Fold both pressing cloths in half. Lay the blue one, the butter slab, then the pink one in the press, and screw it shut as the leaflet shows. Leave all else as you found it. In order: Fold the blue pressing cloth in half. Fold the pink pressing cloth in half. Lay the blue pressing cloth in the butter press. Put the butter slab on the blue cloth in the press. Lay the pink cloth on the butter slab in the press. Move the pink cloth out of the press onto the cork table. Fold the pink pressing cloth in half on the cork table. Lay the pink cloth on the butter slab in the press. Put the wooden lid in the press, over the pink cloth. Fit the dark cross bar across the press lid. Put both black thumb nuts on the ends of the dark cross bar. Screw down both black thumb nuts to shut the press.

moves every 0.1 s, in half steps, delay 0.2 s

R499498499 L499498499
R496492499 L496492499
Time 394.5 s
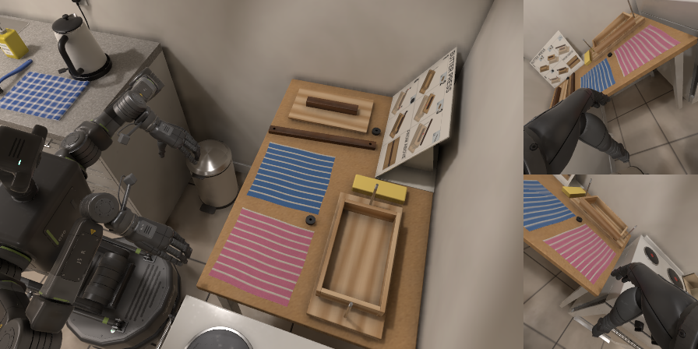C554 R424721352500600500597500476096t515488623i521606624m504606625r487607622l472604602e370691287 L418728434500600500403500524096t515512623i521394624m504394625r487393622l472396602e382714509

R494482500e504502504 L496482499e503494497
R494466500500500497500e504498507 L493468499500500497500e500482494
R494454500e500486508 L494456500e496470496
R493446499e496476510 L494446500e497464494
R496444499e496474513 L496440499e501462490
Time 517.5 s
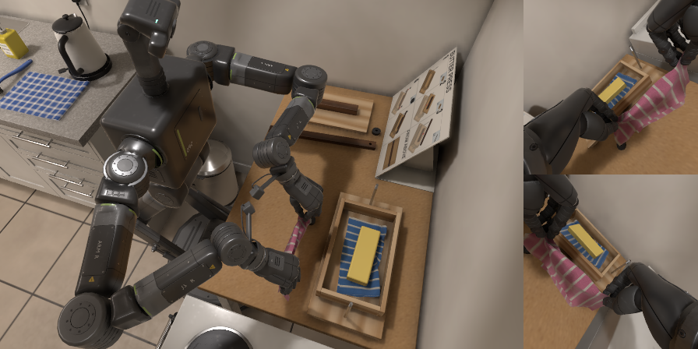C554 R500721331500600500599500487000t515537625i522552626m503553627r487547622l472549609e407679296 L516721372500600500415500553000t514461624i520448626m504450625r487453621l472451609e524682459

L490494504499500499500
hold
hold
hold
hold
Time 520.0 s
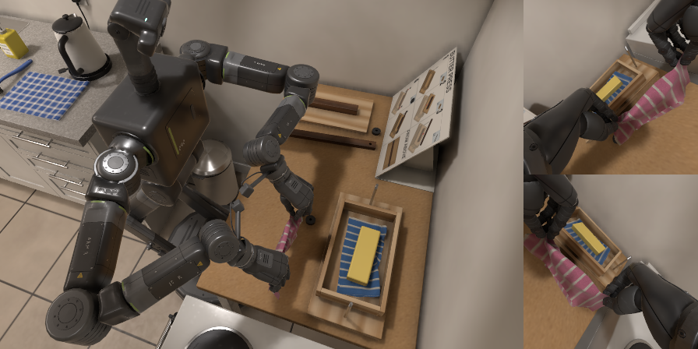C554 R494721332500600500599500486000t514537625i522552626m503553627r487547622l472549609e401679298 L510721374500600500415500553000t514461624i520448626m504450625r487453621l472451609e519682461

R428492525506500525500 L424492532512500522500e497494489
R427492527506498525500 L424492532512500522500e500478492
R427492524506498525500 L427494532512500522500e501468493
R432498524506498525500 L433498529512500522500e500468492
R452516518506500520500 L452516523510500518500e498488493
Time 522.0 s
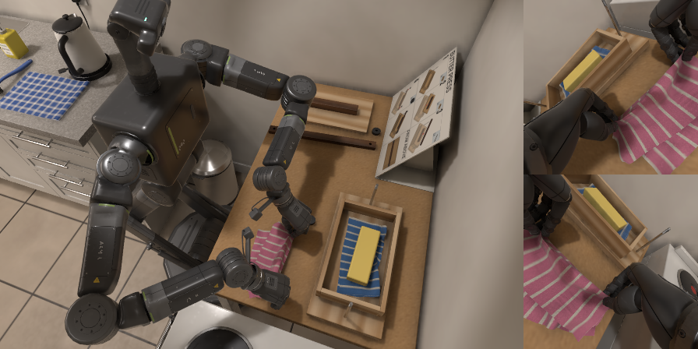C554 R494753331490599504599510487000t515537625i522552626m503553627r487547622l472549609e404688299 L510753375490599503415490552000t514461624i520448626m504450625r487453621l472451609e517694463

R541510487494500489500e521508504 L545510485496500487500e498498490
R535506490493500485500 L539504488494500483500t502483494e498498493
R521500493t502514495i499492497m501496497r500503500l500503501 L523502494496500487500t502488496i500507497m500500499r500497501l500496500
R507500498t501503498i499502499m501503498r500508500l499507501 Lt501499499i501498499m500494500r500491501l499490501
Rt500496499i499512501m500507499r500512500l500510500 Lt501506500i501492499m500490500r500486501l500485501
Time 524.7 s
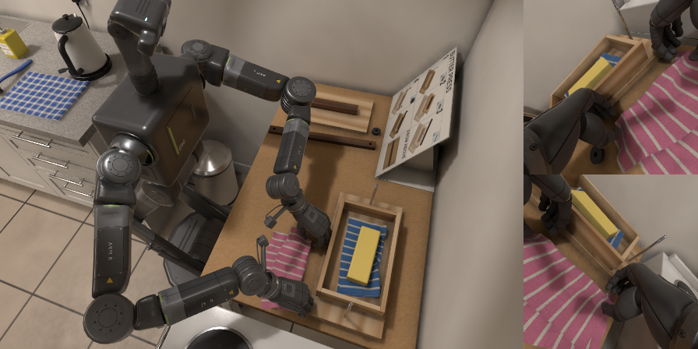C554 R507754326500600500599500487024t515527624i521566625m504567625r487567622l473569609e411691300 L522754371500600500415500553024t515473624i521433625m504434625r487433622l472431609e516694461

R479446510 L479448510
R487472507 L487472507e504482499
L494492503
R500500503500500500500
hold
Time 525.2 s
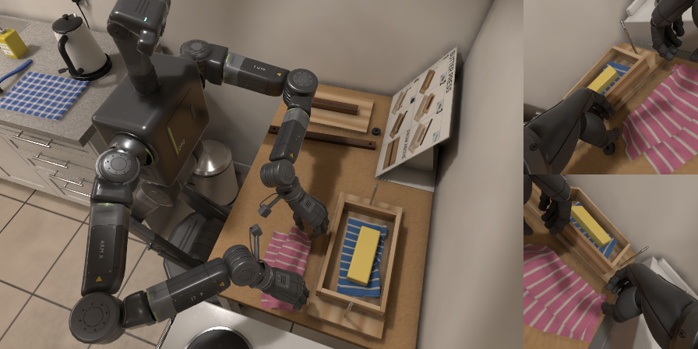C554 R503742327500600500599500487024t515527624i521566625m504567625r487567622l473569609e407687299 L519742372500600500415500552024t515473624i521433625m504434625r487433622l472431609e518688462

hold
R483510514500496500500t500502500i500498500m500497500r500497500l500497500 L480512500499504499500t500498500i500502500m501503500r500503500l500503500
R468524527501492499500t501503500i500499500m500499500 L465526499497508500500i499500500m501500500
R459534533503490500500t501508498i500497499m500498499 L455534498499510501500t501493498i500503499m500502499
R461534532503492500500t501500500i500501500m500499500 L458532498499510501500t500501500i500500501m499500500
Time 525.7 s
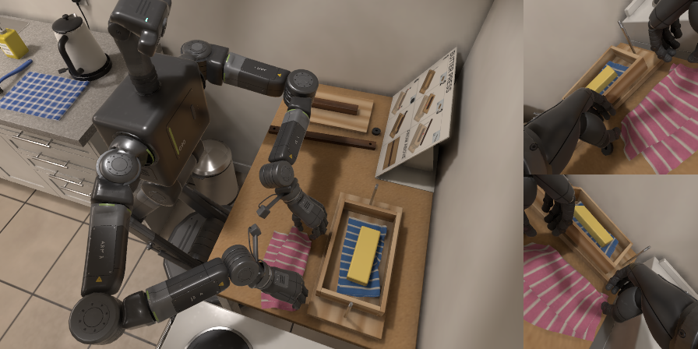C554 R502744329500600500599500489022t515528624i521566625m504565625r487565622l473567610e407687299 L517744371500600500416501554022t515472624i521434625m504435625r487434622l472432609e518688462

R469534526501492499500t500504499i500497500m500498500 L463536498499508501500t500496499i500502500m500502500
R475536520500494500500t500508498i500495499m500497499 L473536499499506501500t501492498i500504499m500503500
R485536513t499499501i500499500m500499500 L486536500t500501501i500502500m500501500e493516496
R493532507t500499501i500501500 L494532500t500500501i500502500
R500520503t500494502i500502501m500501501 L499522501t500496499i500504499m500501499r500506500l500506500
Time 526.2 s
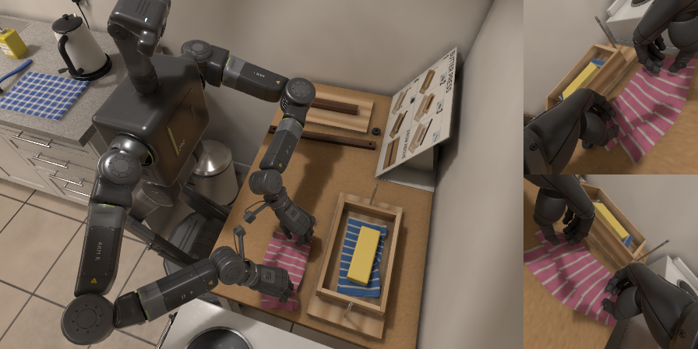C554 R494753335500600502600500495011t515536622i521561624m504562624r487564622l473566609e401689299 L509753370499600499420500560012t516465623i521438625m504437625r487436622l472434609e516695461

Lt500502500i500499500m500500501r500501500l501500500
Lt500503501l500499500
Lm500499501
Ll500499500
Lt500501500
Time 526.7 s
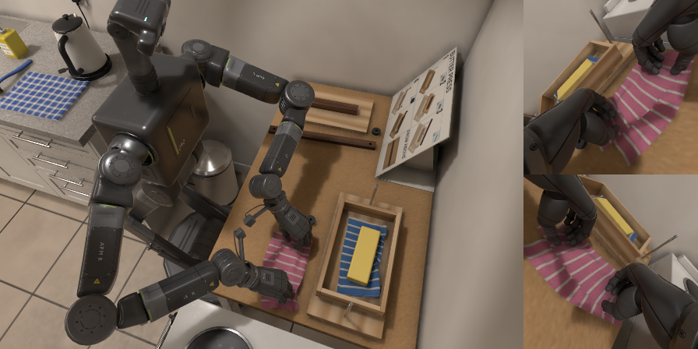C554 R494757335500600502600500495017t515531624i521563625m504563625r487564622l473566609e402690299 L508757370499600498420500560016t515468624i521437625m504437626r487437622l472435609e515696460

R499498501
R499500501
L499500501
R500500503
R497500500500498500500 L493502502
R490502496500496500500 L482502499499498499500
R486502492500494500500 L473502496500494500500
R483500492500494500500 L470502493500494500500
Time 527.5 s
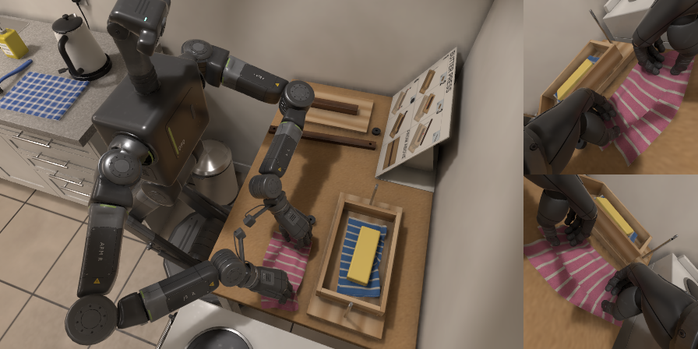C554 R493758335500600502600500496017t515531624i521563625m504563625r487564622l473566609e401690299 L508758370499600498420500560018t515470624i521437625m504437625r487437622l472434609e515697460

R486500492500494500500 L472500495500494500500
R484502493500494500500 L472500495500494500500
R486502492500494500500t499499500 L472502495500494500500
R484500490500494500500 L472500492500494500500
R483500489500496500500t499497500 L470500493500494500500
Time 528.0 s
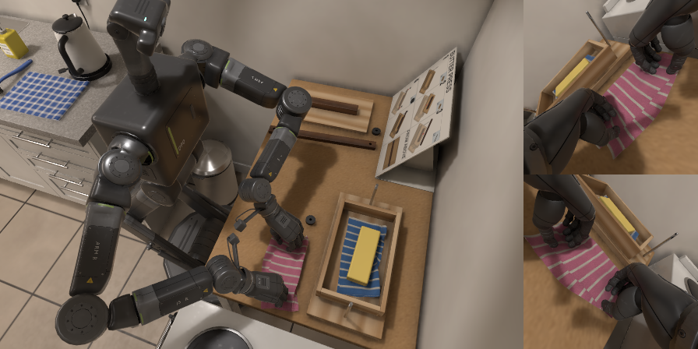C554 R490758333500600502600500501017t516532624i521563625m504563625r487564622l473566609e397688299 L501758368499600498417500556018t515470624i521437625m504437625r487437622l472434609e513699456

R484500490500496500500 L470500493
R487500493500496500500t499498500 L479500496499496501500
L487500499m501499500
hold
Rt500501500
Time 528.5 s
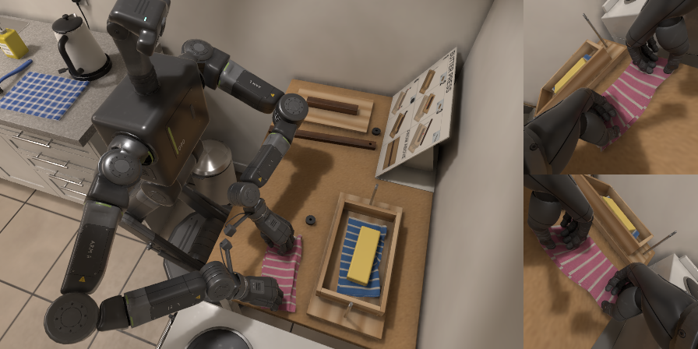C554 R487758330501600502600499505019t515530624i521563625m504563625r487564622l473566609e393685299 L495758366499600498414500552017t515469624i521437625m504437625r487437622l472434609e510701451

hold
Lt500502500
Rt500498500i500502500m500502500r500502500l500502500 Lt500504500i500498500m500498500r500498500l500498500
R504486501t500493500i500509500m500509500r500507500l500508500 L506486503t501510500i500493500m499492500r500492500l500493500e500502500
R511468500t500492500i500511500m500511500r500508500 L513466504501498499500t501512501i500492500m499490500l500492500e501506504
R534460494497502500500i500508500m500508500 L537460505501494499500t500508500m499493500e504500510
R559468488497506500500i500501500m500501500 L564470506501488499500t500501500m500498500e509494514
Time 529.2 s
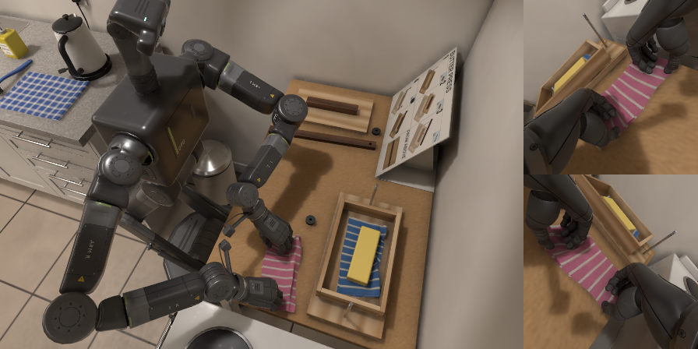C554 R486758330500600502600500505023t515528624i521566625m504566625r487566622l473568610e393685299 L494758366499600498414500551023t515473624i521434625m505434625r487434622l472432609e510702451

R579478485497508500500 L584480506501486499500m500501500e513484515
R583484483497508500500 L588486507501484499500e513482513
R559486488 L564486506501488499500
R527492495 L528492505
L503496503
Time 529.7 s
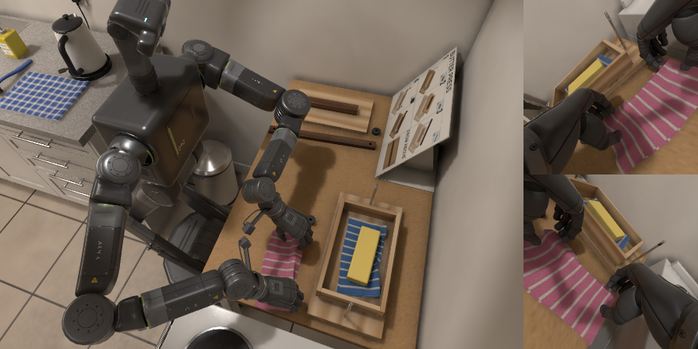C554 R501751327500600501600500501034t515522624i521572625m504572625r487572622l473573609e404688299 L510751367500600499410500543035t516478624i521428625m504428625r487429622l472426609e512700454

hold
hold
R500502503 L500502503
R501514501 L500514503
R500526500 L499526501
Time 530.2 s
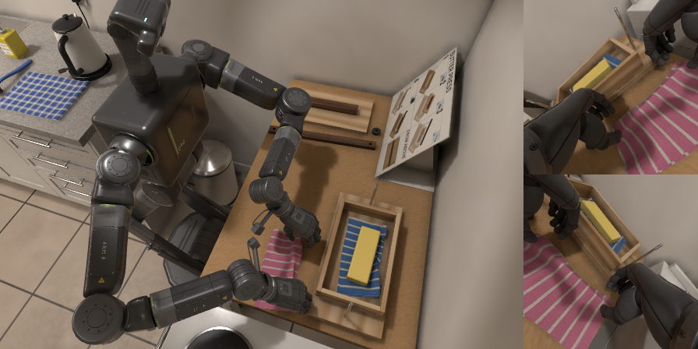C554 R504750326500600500600500500034t515522624i521571625m504572625r487572622l473574609e407689299 L514750368501600500409501541035t516478624i521428625m504428625r487429622l472426609e513699455

R499532499 L499534501
R499530499 L499530501500498500500
R500518500 L499520504
R499508501 L497508503
R500504500 L499504501
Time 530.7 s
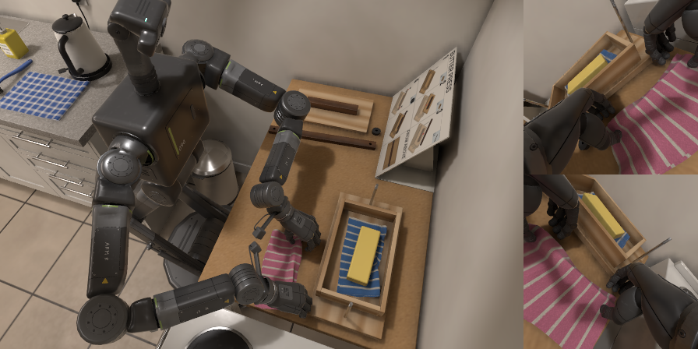C554 R505757325500600500600500500034t515522624i521571625m504572625r487572622l473574609e408691300 L514757368500600500408500540035t516478624i521428625m504428625r487429622l472426609e511702455

L500504500
L499504501
Rt500504500i500496500m500497500r500497500l500497500 L500504503t500496500i500503500m500503500r500505499l500504500
R497500503t500505500i500495500m500495500r500495500l500496500 L497504503i500504500m500504500r500506499l500505500
R494500503i500495500l500496500 L496504504t500496500i500504500m500504500r500506500l500505500
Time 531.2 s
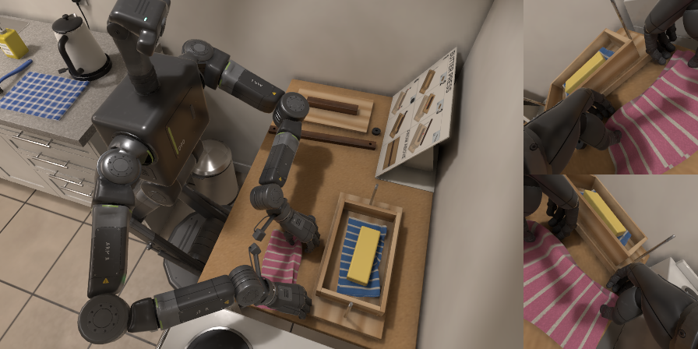C554 R504758325501600500600499500034t515522624i521571625m504571625r488570621l473573609e408692300 L514758367500600500408500540034t515478624i521428625m504428625r487429622l472426609e511703455

R493498502t500504500i500495500m500495500r500495500l500495500 L494504506t500495500i500504500m500504500r500505500l500505500
R493500502t501504500i500495500m500495500r500495500l500495500 L494504506i500504500m500504500r500505500l500505500
R493502502i500495500m500495500r500495500l500494500 L493504507t501496500i500504500m500504500r500505500l500505500
R493502502t500503500i500495500m500495500r500495500l500494500 L493504507t501496500i500504500m500505500r500505500l500505500
R492502503t500503500i500495500m500495500r500495500l500494500 L493504507t501496500i500504500m500505500r500505500l500505500
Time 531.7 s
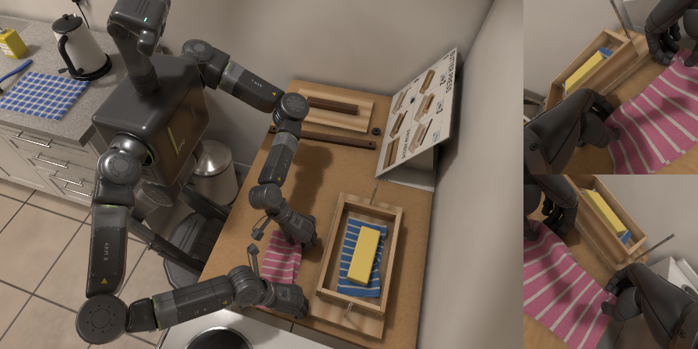C554 R503758325500600500600500500020t515528624i521563625m504564625r488562622l472566610e407691300 L512758368500600500408500540023t514473624i521435625m504435625r487438621l472434609e511703455

R492504503t500503500i500495500m500495500r500495500l500494500 L494504506i500504500m500505500r500505500l500505500
R492504503t500503501i500494500m500495500r500495500l500494500 L494504506t500497500i500505500m500505500r500505500l500505500
R492504503t500503501i500494500m500495500r500495500l500494500 L493504507t500497500i500505500m500505500r500505500l500505500
R490504502t500504500i500492499m500495500r500495500l500494500 L493504507i500505500m500505500r500505500l501505500
R490506502t501505500i500491499m500494500r500495500l500494500 L493504507t500497501i500506500m500505500r500505500l501506500
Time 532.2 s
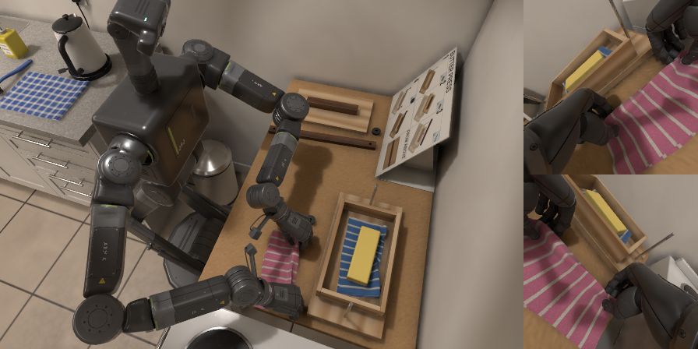C554 R502758325501600500600499500009t515534624i521558626m504556625r488555622l472557610e405691299 L511758369500600500408500540010t515467624i521441625m504442625r487445622l472442609e511704455

Rt501505500i500492498m500494499r500495500l501495499 Li500507499m500505500r500505500l500505500
R493504502t500505500i500493498m500493499r500496500 Lt500496500i500509499m500505500l500505500
Rt500507499m500492498 Lt500494500i499510498m500506500
Rt501507498m501496498 Lt500494500i499509498
Rt501514496i499491497m501494497 Lt500494500
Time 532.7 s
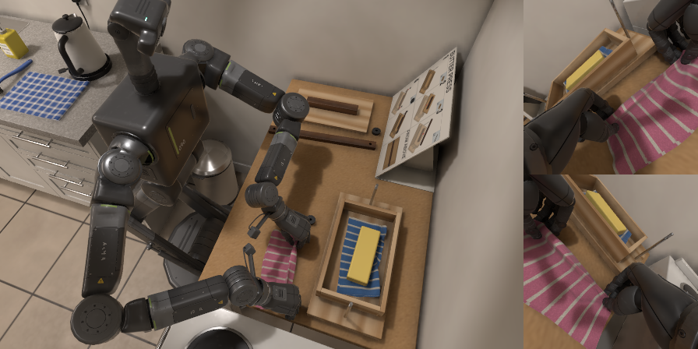C554 R501758325501600500600499500001t515537625i522552626m503553627r488548622l473549609e405691299 L510758369501600499408501540001t515463625i522445627m504449626r487452622l472450609e511704455

R496506501t502520493i498488495m501493496 Lt500492497i499508497m501504498
Lt501486495i499511496m501506497
Lt502480492i499515494m501508496
L497504503
R496502501 L497502503i498514495
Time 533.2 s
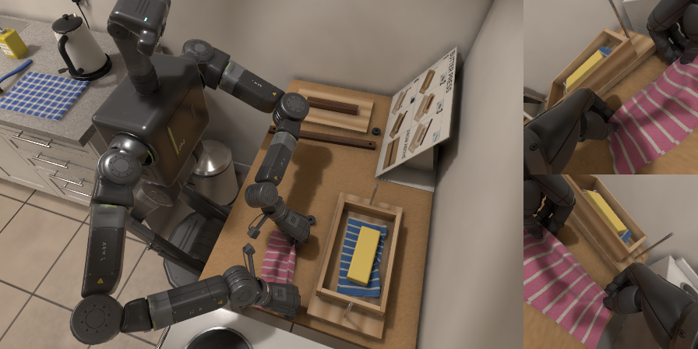C554 R501758325501600500600499500000t515538625i522553626m503552627r488547622l473549609e404691299 L510758369501600500408501540000t515462625i521447626m504451626r487453622l472451609e511704455

R496496501 L497494503
R496482504 L494482500
R494464506 L494464500
R497446506 L494446500
R499438504 L496436501
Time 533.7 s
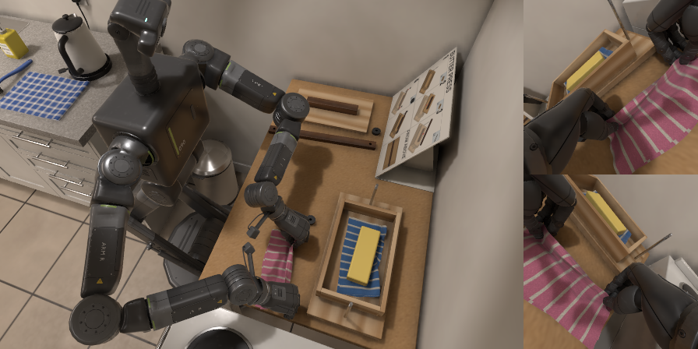C554 R500756325500600500600500500000t515539625i521553626m503552627r488547622l473549609e404690299 L510756369500600500408500540000t515462625i521449626m504451626r487453622l472451609e511704455

R501432504 L499434501e510466493
R500444503 L500446503e510468496
R500468503 L500468503
hold
L499498501
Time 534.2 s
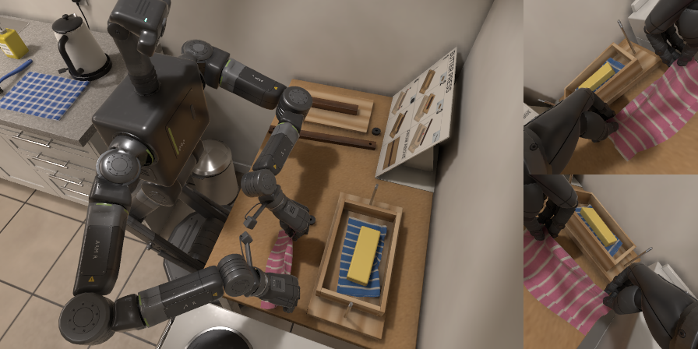C554 R500742326500600500600500500000t515539625i521553626m503552627r488547622l473549609e403686298 L509742368500600500408500540000t515462625i521449626m504451626r487453622l472451609e513697454

hold
R499494504 L500494503
R504462513 L507462510
R510426521 L516426518
R517402528 L523404525
R519402532 L527404529500502500500
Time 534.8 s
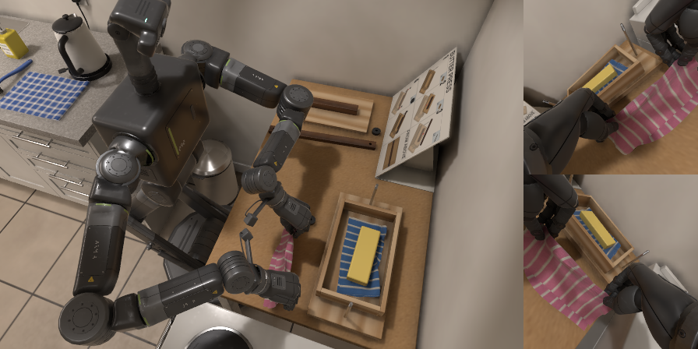C554 R501738327500600500600500500000t515539625i521553626m503552627r488547622l473549609e403685298 L510737369500600500408500540000t515462625i521449626m504451626r487453622l472451609e514695454

R526410542500504500500 L534410536500504500500e522450535
R533420552500508500500 L544418543500508500500e523452548
R545438563500512500500e584488511 L557438553500512500500e522466566
R552456567500516500500e591490518 L567460557500516500500e519482575
R562472557499516499500 L577474547499516499500
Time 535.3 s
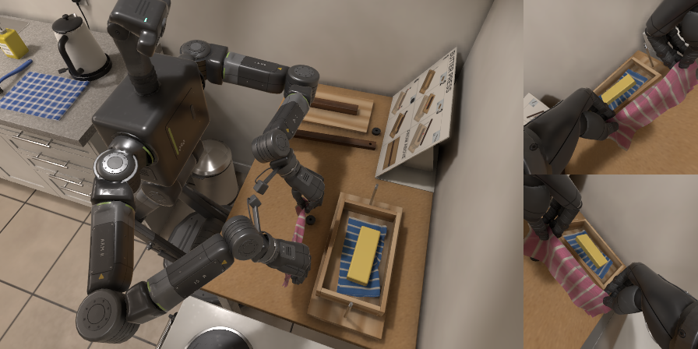C554 R508716337500600500600500497000t515539625i521553626m503552627r488547622l473549609e414682299 L519715378501600500410501543000t515462625i521449626m504451626r487453622l472451609e519683462

R570482534499512496500 L581482528497512497500
R574490507500506494500 L579488504496506496500
R571496488500502494500 L573496488497502494500
R566506478498502493500 L568506479497502494500
R559516479498502493500 L559516479497500494500
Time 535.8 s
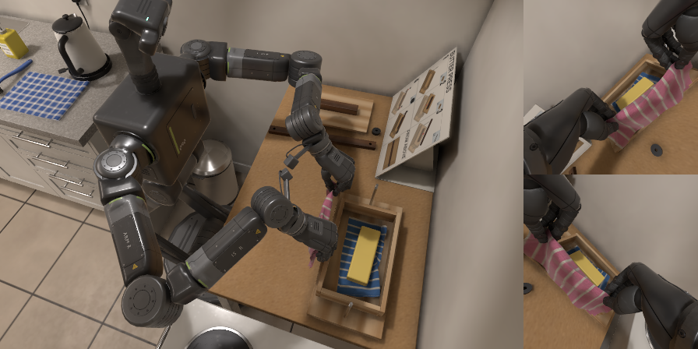C554 R525710346503600500599497487000t514539625i521553626m503552627r488547622l473549609e435681304 L539710385502600498415503552000t515462625i521449626m504451626r487453622l472451609e522681476

R538534487498500493500 L538534487497500494500
R517550497 L515552496497500494500e497524503
R501562501499500496500 L503562503496500496500
R500562503498500493500e487524499 L500562503496500496500
R508560497498500490500 L510560498496500493500
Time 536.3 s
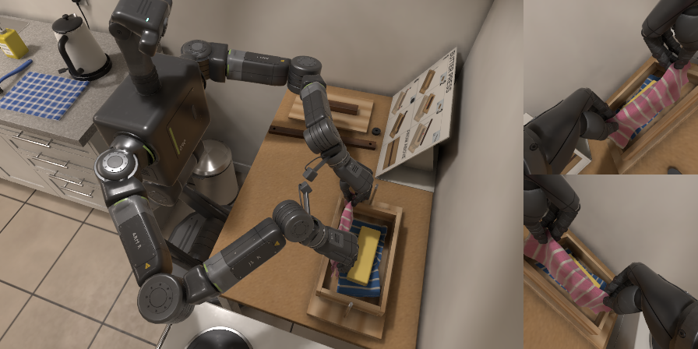C554 R536719341507600499599493486000t514539625i521553626m503552627r488547622l473549609e440685307 L550719381506600496415507553000t515462625i521449626m504451626r487453622l472451609e521684474

R522554491498500490500 L524556493494500492500
R538548487498500487500 L537546488493500490500
R548540485497500486500 L546540487493500487500
R551536485498500484500 L551536485491500486500
R549532484498500484500 L551536485491500486500
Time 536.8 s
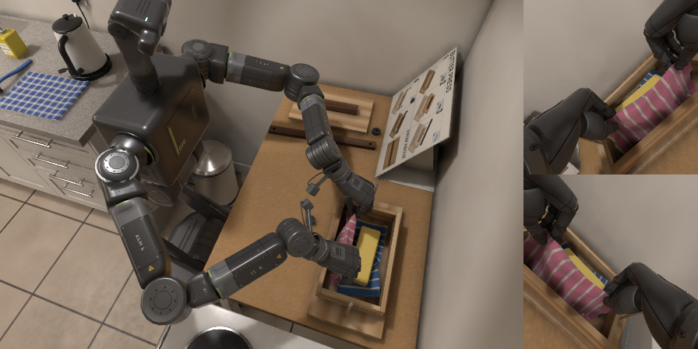C554 R542733339515599498598484487000t514539625i521553626m503552627r488547622l473549609e439692308 L556733379513599492416515552000t515462625i521449626m504451626r487453622l472451609e520692475

R542532485498500487500 L544530487491500489500
R537528488497500492500 L537528488e494510480
R531526491 L530524490496500496500e497504477
R524524493 L527524493t502481493
R514516497t502513495i499491497m501496497r500503500l499503501 L514516497t501486495i499508497m501503498r500497500l500497500
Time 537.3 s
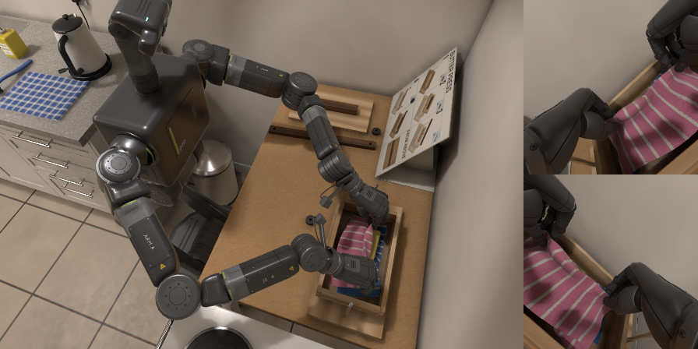C554 R554742335525597496596475487000t514539625i521553626m503552627r488547622l473549609e443698313 L568742374521597487418525551000t515462625i521449626m504451626r487453622l472451609e518698471

Rt501503498i499500499m501503498r500508500l499506501 L504506501t501496498i499499499m500495499r500492500l499492501
Rt501496499i500508500m501508499r500512500l500509500 L500504503t500504500i500490501m500489500r500489500l501491500
R500504503t501494500i500511501m500508500r500511500l500511500 Lt500506500i500488501m500489499r501492500l500491500
Rt500493500i500508499m500506500l500508500 Lt500508501i500492499r500493500
R499502501t500493501i500502499l500505500 Lt500507501i500498499r500496500l500495500
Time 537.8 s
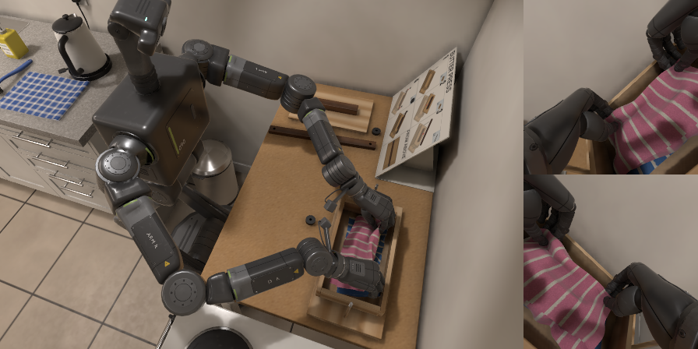C554 R556744334525597496596474487003t515538624i521556626m504557625r488556622l472556609e446699315 L571744373522597486418526551002t515461624i521443626m504444626r487444622l473443610e517698469

Rt500493501 Lt500507501i500502499m500499500
Ri500499500 Lt500507501m500501500
Rt500494502m500499500 Lt499507501m500501500
Rt500494502 Lt499507501
Rt500494502 Lt499507501
Rt500488501i500505500m500505500r500505500l500505500 Lt499512501i500495500m500495500r500496500l500495500
